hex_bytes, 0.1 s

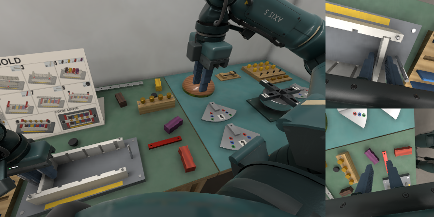R 105 225 336, 0 100 0, 29 0 -96, 29. L -325 406 154, 1 100 0, -96 1 -29, 24. Base. Camera 464, 0 69 72, 100 0 0

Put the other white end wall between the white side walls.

800800800800800800BD98007FF7A1800800800C8C800800800
